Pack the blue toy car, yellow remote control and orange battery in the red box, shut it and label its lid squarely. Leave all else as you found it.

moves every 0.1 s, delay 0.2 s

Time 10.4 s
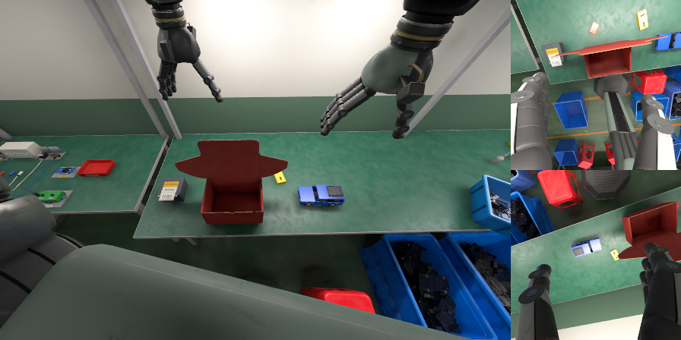C552 R560558325500600499402500522126t500425645i523574647m500574647r477574647e598480257 L459560365500600500598500480126t500576645i523426647m500426647r477426647e419487301 E512552

B503501502
B502501502
B502501501
hold
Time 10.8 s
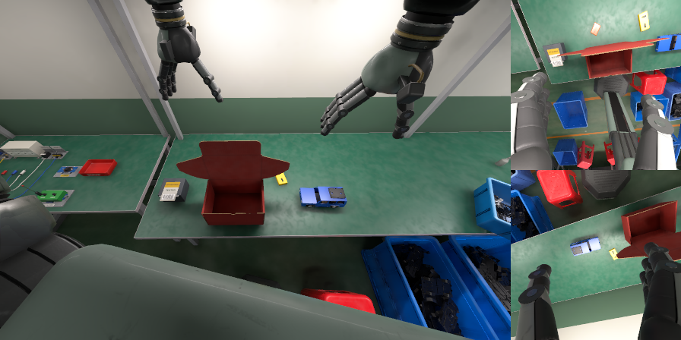C552 R560558325500600499402500522126t500425645i523574647m500574647r477574647e598480258 L459560365500600500598500480126t500576645i523426647m500426647r477426647e419487301 E512552

hold
hold
hold
hold
hold
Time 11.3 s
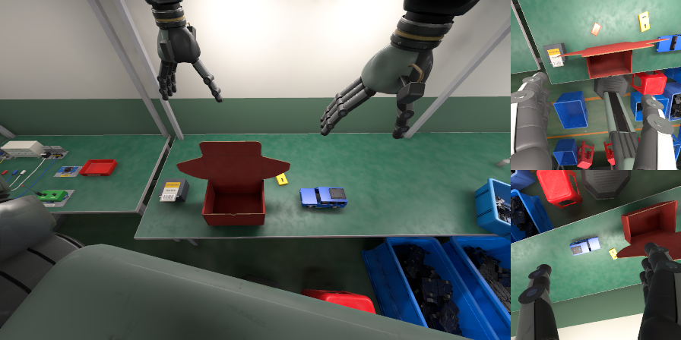C552 R560558325500600499402500522126t500425645i523574647m500574647r477574647e598480258 L459560365500600500598500480126t500576645i523426647m500426647r477426647e419487301 E512552

hold
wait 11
R505512503500504500500 L499505502503500499500t500499500i500501500m500501500r500501500
R511525508499508501500t500504500i500496500m500496500r500496500 L498511505507500499500t500496500i500504500m500504500r500504500
R517538512498512501500t500505500i500495500m500495500r500495500 L497516508510500498500t500492500i500508500m500508500r500508500
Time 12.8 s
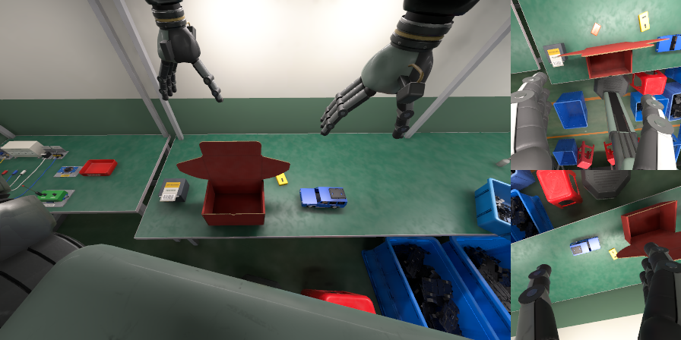C552 R560559325500600500402500522126t500425645i523574647m500574647r477574647e599480259 L459560365501600501598500480126t500576645i523426647m500426647r477426647e418488301 E512552

R520545515498515501500 L497519511511500497500t500490500i500510500m500510500r500510500
R520548514499516501500t500503500i500496500m500496500r500496500e516525521 L497520512512500497500t500490500i500510500m500510500r500510500
R521548514500516501500t500501500i500499500m500499500r500499500 L497520511513500497500t500492500i500504500m500504500r500504500e475519502
R521549512500516501500t500509502i500496501m500496501r500496501e519534523 L497519510513500497500i500504500m500504500r500504500e474524504
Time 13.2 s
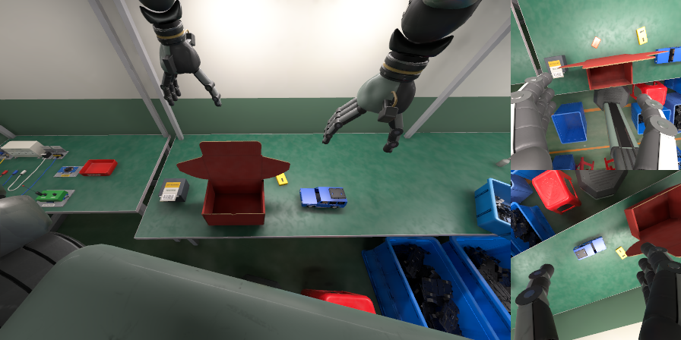C552 R567576331498600496409500541121t500430645i523568647m500568647r477568647e606490268 L458568370504599515598500480113t500567645i523436647m500436647r477436647e407494300 E512552

R520548512499515501500t500501500i500499500m500499500r500499500e519537523 L496519510513500497500t500501500e477524504
R521548512499516501500t500504501i500498500m500498500r500498500 L496520511512500497500t500500499e479524503
R521549512500517500500t500511502i500494501m500494501r500494501e515539518 L497520511512500497500t500498500e480527504
R521550510500516500500t500499499i500501499m500501499r500501499 L497521511513501497500t500495500i500503500m500503500r500503500e480531505
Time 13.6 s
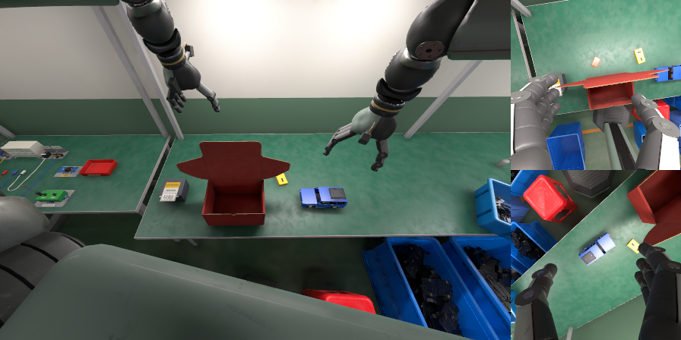C552 R576598337496600495421500561114t500434646i523565647m500565647r477565647e613505277 L456577376507594534598500479103t500562646i523441647m500441647r477441647e396504301 E512552

R520549509500516500500m500502499r500502499 L497520511513501498500t500500499i500501500m500501500r500501500e481531504
R520550508501517499500e511541512 L496520511513500497500t500498500e483532503
R520550507501518499500 L496521511513500497500t500501500e484532502
R520550506501518499500 L497521511513500497500e486529500
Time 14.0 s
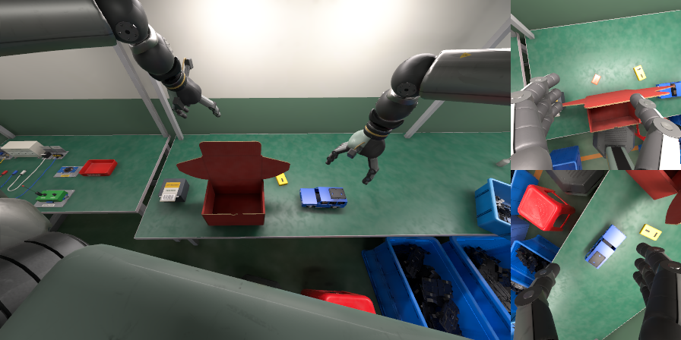C552 R585620342495600495439501579112t500435646i523565647m500565647r477565647e619521282 L455586382511586550598500478099t500560645i523443647m500443647r477443647e387517302 E512552

R519549505501518499500e507541507 L497519511512500497500e488526499
R519549503501518499500e507543505 L496516508510500498500e489526499
R519548502501519498500e501536506 L497512506508500498500t500499500
R518547502502519498500e499532505 L499507503505500499500
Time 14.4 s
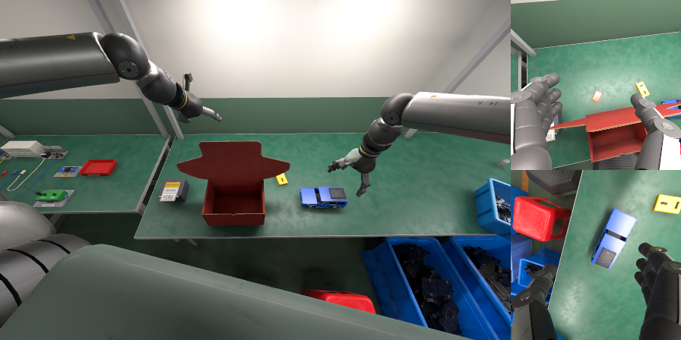C552 R594643345496600497463502593115t500433645i523566646m500566647r477566647e622539285 L453595388514575565598500479100t500560645i523442647m500442647r477442647e381529301 E512552

R516544501502518498500e498529505
R514537499502515498500
R510529498502511498500
R505514499501506499500
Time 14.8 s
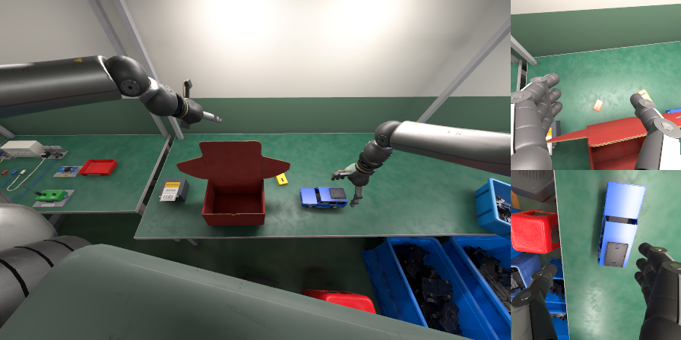C552 R601664346499600499491501600115t500433645i523566646m500566647r477566647e622551287 L453598390515570569598500479100t500560645i523442647m500442647r477442647e380532300 E512552

R501503500
hold
hold
hold
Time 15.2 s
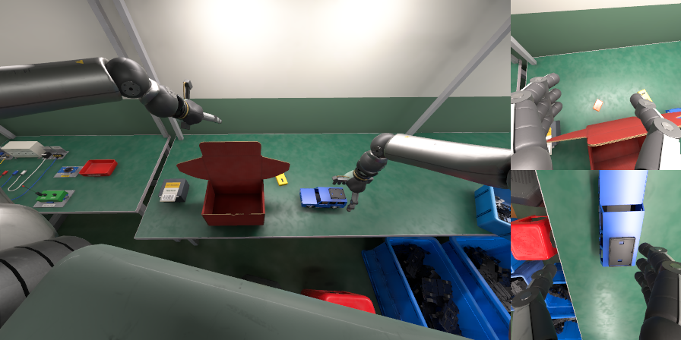C552 R603670346500600500499500600115t500433645i523566646m500566647r477566647e622554287 L453598389515571569598500479100t500560645i523442647m500442647r477442647e380532300 E512552

hold
R501498498 L501498498
hold
R500498498
hold
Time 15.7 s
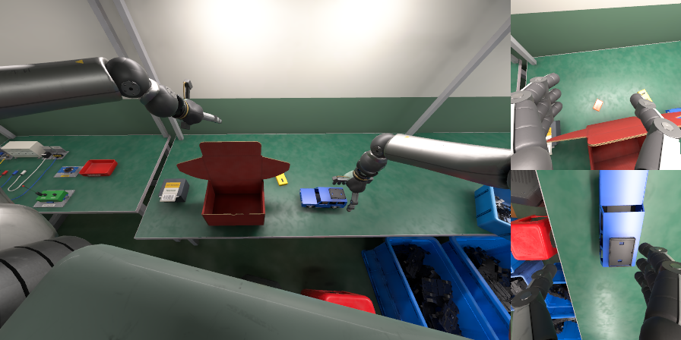C552 R604669345500600500498500600115t500433645i523566646m500566647r477566647e622554287 L453598389515571569598500479100t500560645i523442647m500442647r477442647e380532300 E512552

hold
hold
B502502501
L501499498 B509509504
B519519507
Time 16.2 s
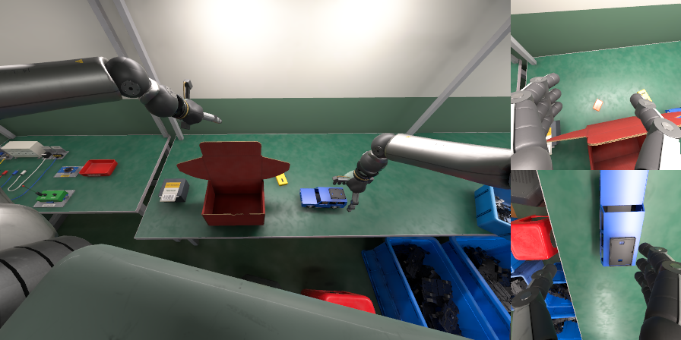C552 R603669345500600500498500600115t500433645i523566646m500566647r477566647e622554287 L453598389515571569598500479100t500560645i523442647m500442647r477442647e380532300 E512552

B529528511
B537536514
B542540516
B544543516
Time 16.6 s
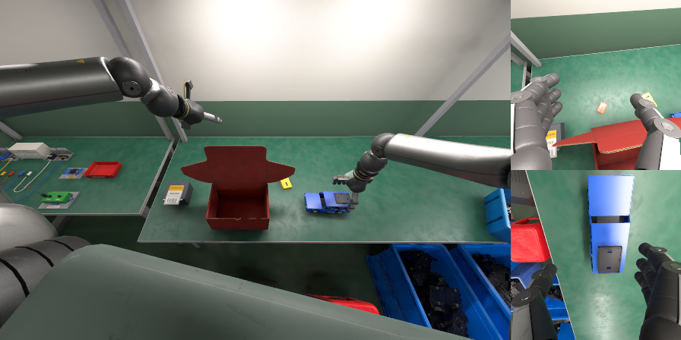C551 R603669347500600500498500600115t500433645i523566646m500566647r477566647e618554293 L453597391515570570598501479100t500560645i523442647m500442647r477442647e377532305 E512552

B542542517
B540539516
B534533513
B527527511
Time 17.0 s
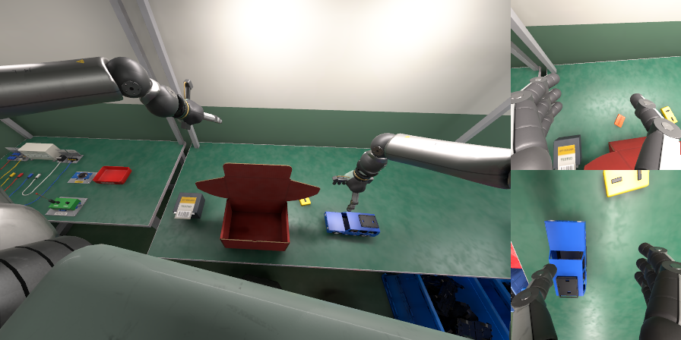C552 R604669345500600500498500600115t500433645i523566646m500566647r477566647e621554288 L453598389515571569598500479100t500560645i523442647m500442647r477442647e378532301 E512552

B518518507
B509508504
hold
hold
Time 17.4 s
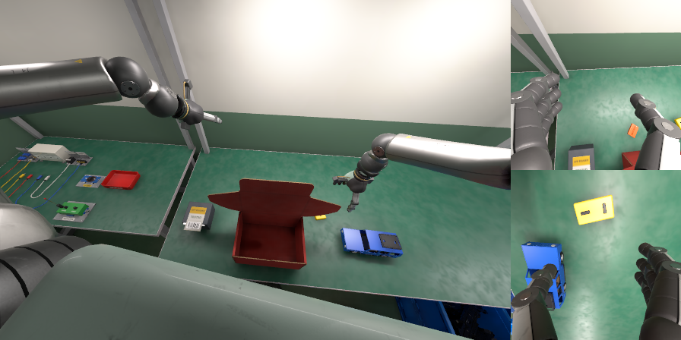C552 R604669344500600500498500600115t500433645i523566646m500566647r477566647e624554285 L454598388515571569598500478100t500560645i523442647m500442647r477442647e381532298 E512552

hold
hold
hold
hold
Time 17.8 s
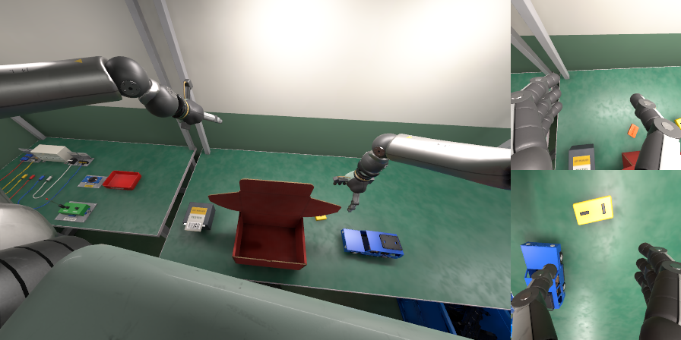C552 R603669346500600500498500600115t500433645i523566646m500566647r477566647e621554288 L453597389515570570598501478100t500560645i523442647m500442647r477442647e379532301 E512552

hold
hold
hold
R488516502501497500500
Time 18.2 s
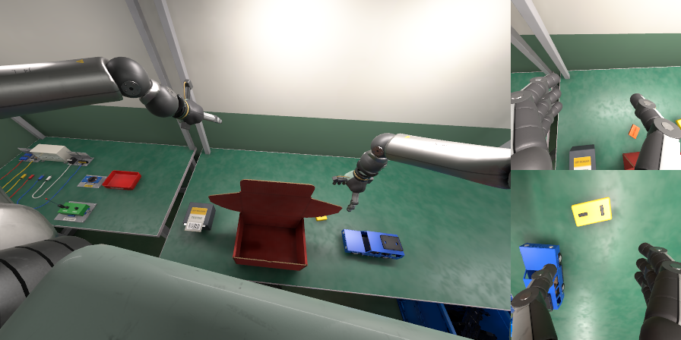C552 R604669345500600500498500600115t500433645i523566646m500566647r477566647e622554286 L453598389515571569598500479100t500560645i523442647m500442647r477442647e380532300 E512552

R476533506501494500500
R469540506500494500500
R469539507500495500500
R471540505500495500500e468528516
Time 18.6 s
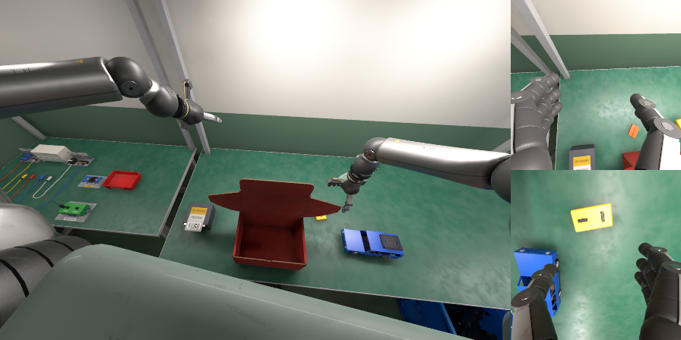C552 R597678347500600500493500600115t500433645i523566646m500566647r477566647e615562292 L453598389515571569598500479100t500560645i523442647m500442647r477442647e380532301 E512552

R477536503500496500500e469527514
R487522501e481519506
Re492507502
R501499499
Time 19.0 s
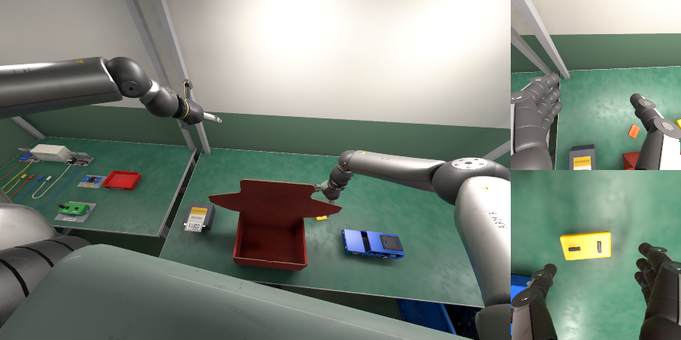C552 R585695349500600499487501599115t500433645i523566646m500566647r477566647e604572297 L453598389515571569598500479100t500560645i523442647m500442647r477442647e380532300 E512552

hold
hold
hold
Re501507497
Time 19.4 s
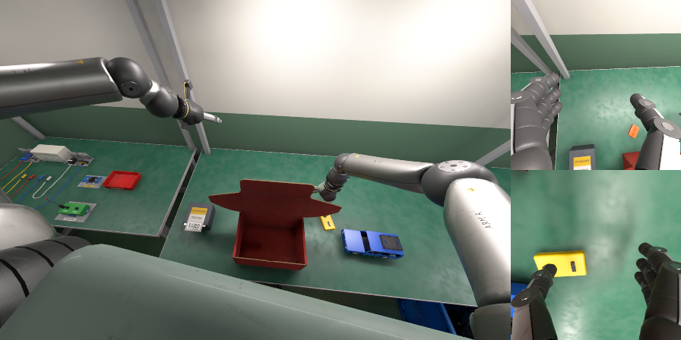C552 R585696349500600500487500599115t500433645i523566646m500566647r477566647e604572297 L453598389515571569598500479100t500560645i523442647m500442647r477442647e380532300 E512552

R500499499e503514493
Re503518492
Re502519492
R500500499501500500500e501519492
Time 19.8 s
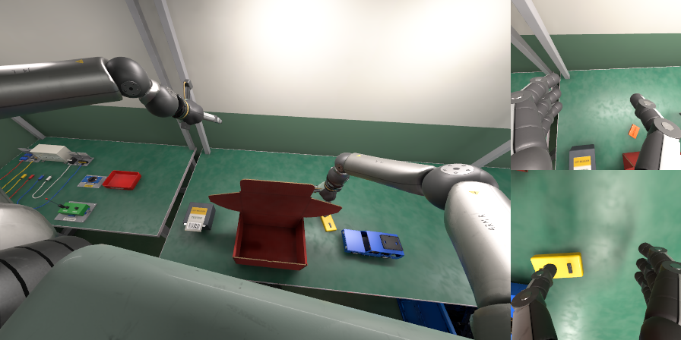C552 R585695349500600500487500599115t500433645i523566646m500566647r477566647e606577294 L453598389515571569598500479100t500560645i523442647m500442647r477442647e380532300 E512552

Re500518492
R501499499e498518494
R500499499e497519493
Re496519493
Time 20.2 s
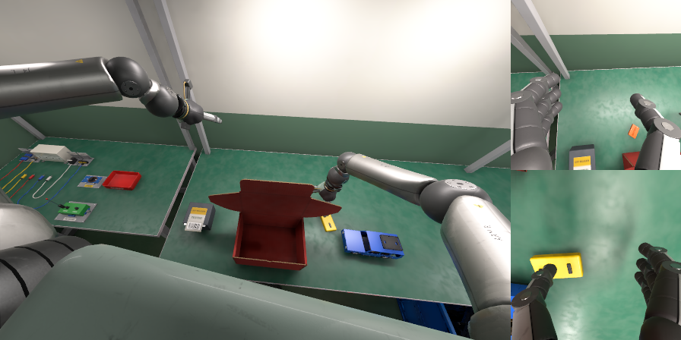C552 R585696349500600500487500599115t500433645i523566646m500566647r477566647e607584290 L453598389515571569598500479100t500560645i523442647m500442647r477442647e380532300 E512552

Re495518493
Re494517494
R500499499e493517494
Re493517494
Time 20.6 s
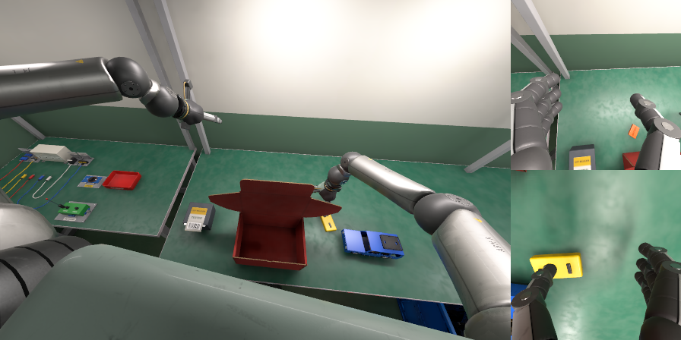C552 R585696349500600500486500599115t500433645i523566646m500566647r477566647e607592286 L453598389515571569598500479100t500560645i523442647m500442647r477442647e380532300 E512552

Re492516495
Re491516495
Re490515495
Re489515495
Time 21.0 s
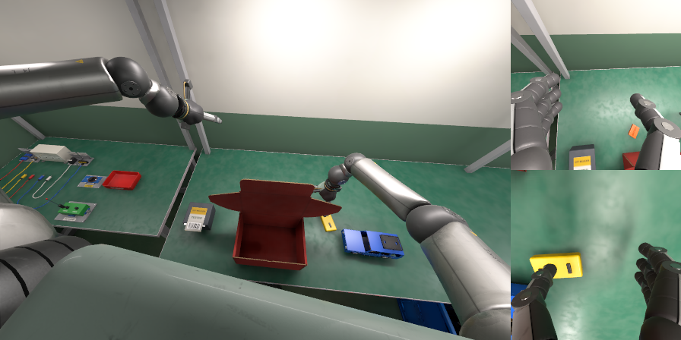C552 R585695349500600500486500599115t500433645i523566646m500566647r477566647e604599283 L453598389515571569598500479100t500560645i523442647m500442647r477442647e380532300 E512552

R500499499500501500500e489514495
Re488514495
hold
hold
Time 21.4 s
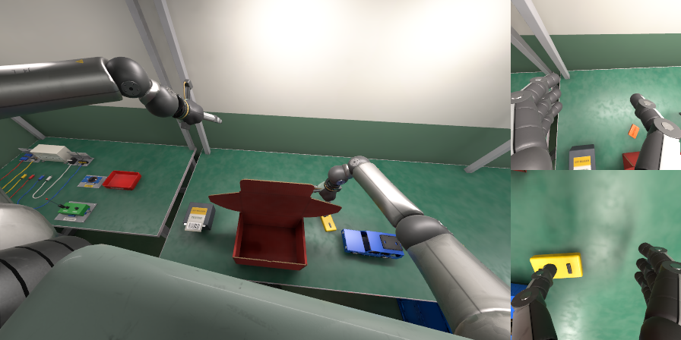C552 R585695349500600500487500599115t500433645i523566646m500566647r477566647e600606280 L453598389515571569598500479100t500560645i523442647m500442647r477442647e380532300 E512552

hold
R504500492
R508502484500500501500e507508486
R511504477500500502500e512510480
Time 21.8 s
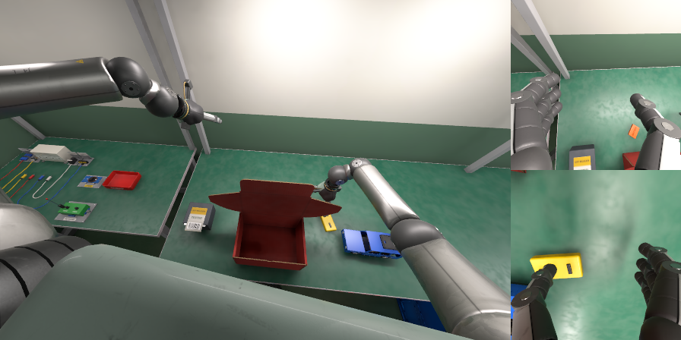C552 R585696349500600500487500599115t500433645i523566646m500566647r477566647e601607278 L453598389515571569598500479100t500560645i523442647m500442647r477442647e380532300 E512552

R512505473500500502500
R513505471500500502500
R513506471500500502500
R512510476500500502500
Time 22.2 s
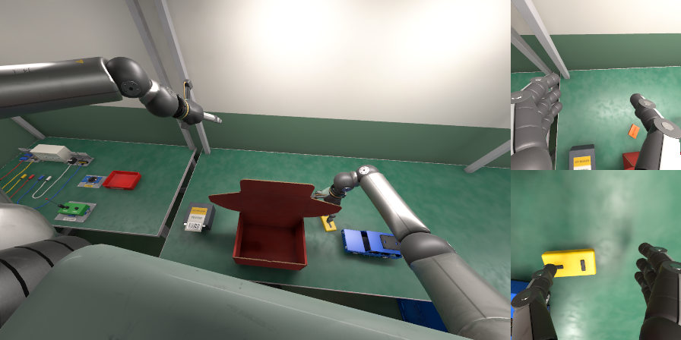C552 R590697339498600500487500599115t500433645i523566646m500566647r477566647e607611268 L453598389515571569598500479100t500560645i523442647m500442647r477442647e380532300 E512552

R509514482
R505519489
R501520496t500502499i500498500m500498500r500498500
R500516499t500506499i500494500m500495500r500495500
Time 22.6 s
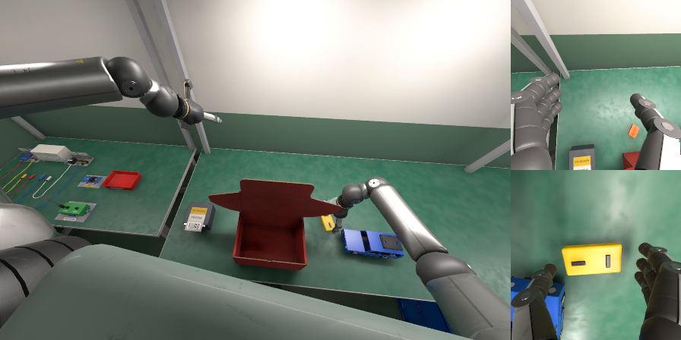C552 R595703330496600500487500599115t500433645i523566646m500566647r477566647e611613261 L453598389515571569598500479100t500560645i523442647m500442647r477442647e380532301 E512552

R500509500t500505500m500495500r500495500
R500504500i500495500m500495500r500495500
Rt500502500i500494500m500495500r500495500
Ri500494500m500495500r500495500
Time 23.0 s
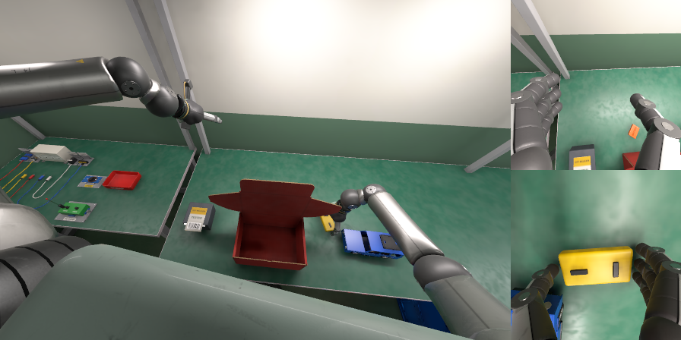C552 R595709330495600500487500599105t500438645i523561646m500561647r477561647e609614261 L453598389515571569598500479100t500560645i523442647m500442647r477442647e380532300 E512552

Rt500503500i500494500m500495500r500495500
Rt500503500i500494500m500495500r500495500
Rt500501500i500499500m500495500r500495500
Rt500499500m500499500r500499500
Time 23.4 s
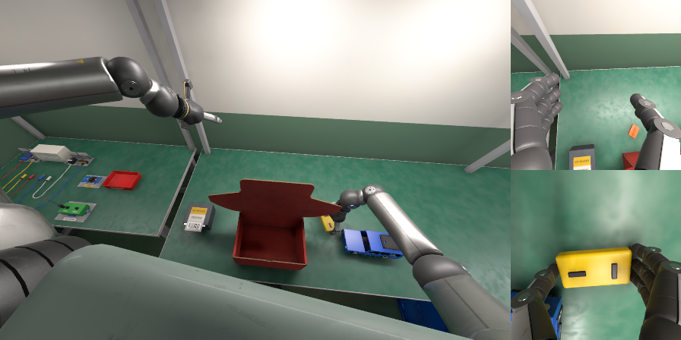C552 R595709330495600500487500599098t500439645i523555646m500555646r477555646e609614261 L453598389515571569598500479100t500560645i523442647m500442647r477442647e380532301 E512552

Rt500506501i500497501m500498501r500498501
R500497499t500513502i500493501m500496501r500496501 L501501498t500498500i500501500m500501500r500501500
R500490499t500517502i500491501m500493501r500493501 L506511497498498500500t500495500i500504500m500504500r500504500
R501481501t500515501 L513522496496495499500
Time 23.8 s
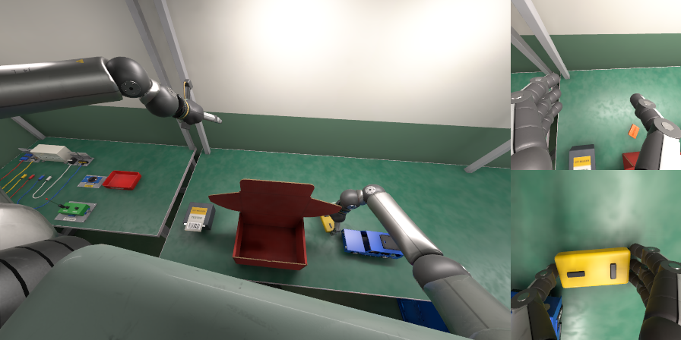C552 R595709330496600500487500599096t500440645i523554647m500554647r477554647e609614261 L453598389515571569598500479099t500559645i523442647m500442647r477442647e380532301 E512552

R503473510502496498500t500515500i500490500m500491500r500491500 L520533494494492498500i500504500m500504500r500504500
R506467520503492496500 L523541492492491498500t500498500i500504500m500504500r500504500
R512466525505489494500t500515501 L525544491491490498500t500498500i500504500m500504500r500504500e539501534
R518469524506487493500 L525544491492490498500t500497500i500504500m500504500r500504500
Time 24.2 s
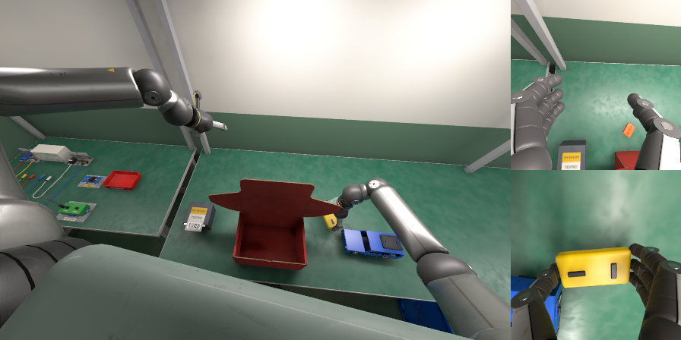C552 R596698335499600502481498598095t500440645i523553646m500553647r477553647e611611263 L461612388510576564599496489091t500555645i523447647m500447647r477447647e390532311 E512552

R526473513507485493500 L525543490492490498500t500497500
R531476502508484494500 L525542488491489498500t500496500
R530478489508484494500 L526541486491489497500t500495500i500503500m500503500r500503500
R524479479507484493500 L526541486491489497500t500500499i500501500m500501500r500501500
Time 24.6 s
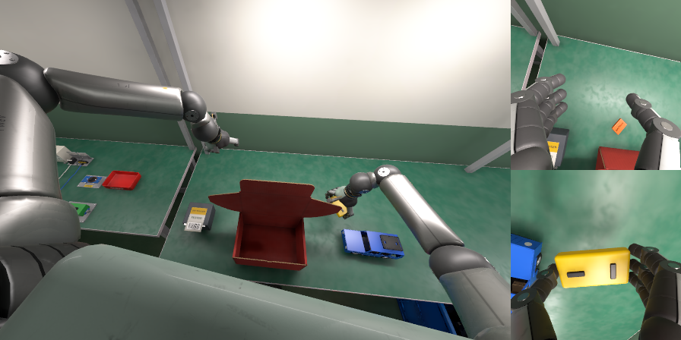C552 R607686341507599513460491591095t500440645i523553646m500553647r477553647e619606261 L471632383503584554600493506084t500553645i523450647m500450647r477450647e407536323 E512552

R515481469507484492500 L526542485490488497500t500499500i500501500m500501500r500501500
R504484464508485493500 L526541485490488497500i500499500m500499500r500499500
R493489458508485493500 L525541484490488497500e538526512
R483493456508485493500 L525540483490488496500e534526508
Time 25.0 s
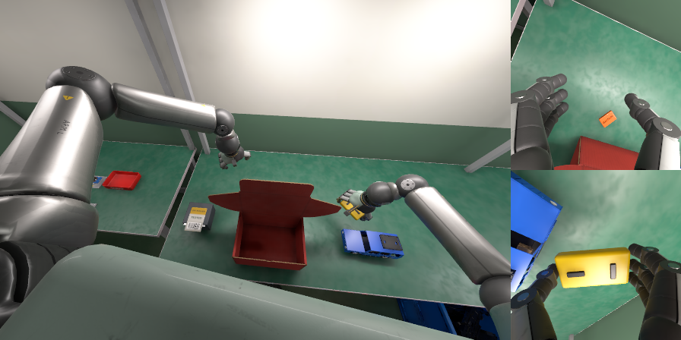C552 R614678331513596527438487577095t500440645i523552646m500553647r477553647e631601243 L483651378498591541596491525082t500551645i523452647m500452647r477452647e422547331 E512552

R474496455509485494500 L524539481489488496500
R467496456509486494500 L523537481489487496500
R461495457508487494500 L523537480489487496500
R459492463506488494500 L522536480489487496500
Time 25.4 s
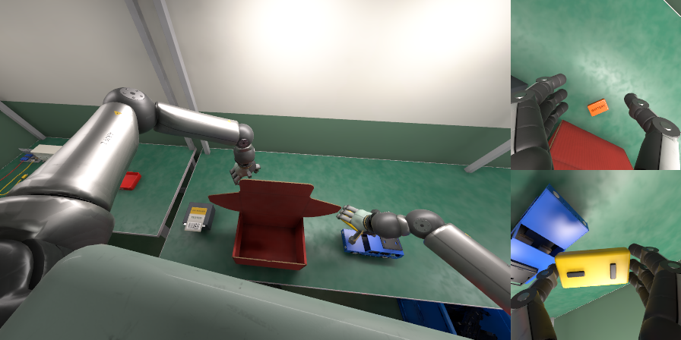C552 R604676312514590541421485559095t500440645i523552646m500553647r477553647e639592222 L494668370497597525589491544082t500551645i523451647m500451647r477451647e436559334 E512552

R456489471504490495500 L521536479489487496500
R452488479502492496500 L520535479489487495500
R449488487500493496500 L517534480489487495500
R445488492499494497500 L515534482489488495500
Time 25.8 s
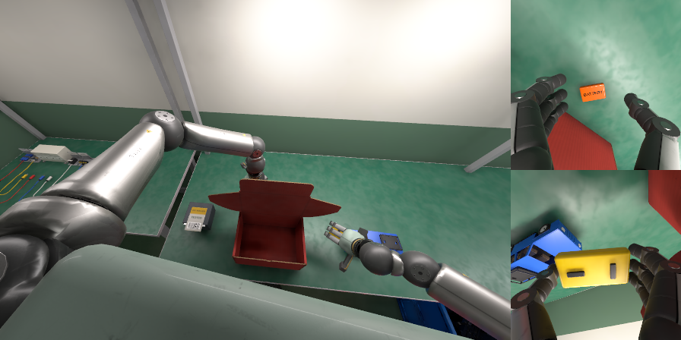C552 R585672299514586549412488545095t500440645i523552646m500553647r477553647e638591215 L504684361500600508578495562082t500551645i523451647m500451647r477451647e446572333 E512552

R444488498498494497500 L511528485491490496500
R445490501496494497500e442567492 L507521489494492497500
R445493503494494498500e426568489 L504511493497495498500
R446495506493493498500e424557499
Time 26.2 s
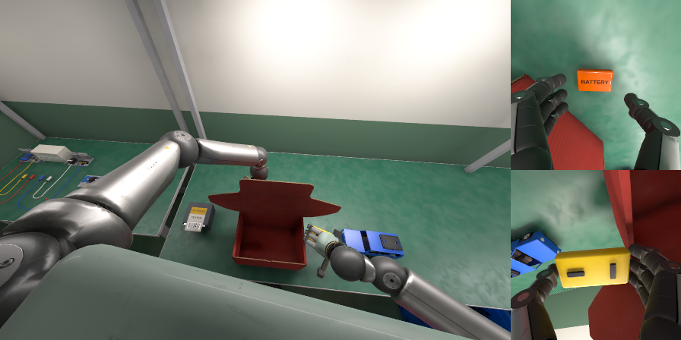C552 R561667298513587547407494537095t500440645i523552646m500553647r477553647e622613215 L509697355505600495567500574082t500551645i523451647m500451647r477451647e452583329 E512552

R448498511491492498500e421547507
R452501516489491498500e418537511 L498500500
R459502519488489500500e419526512
R466503521488488502500
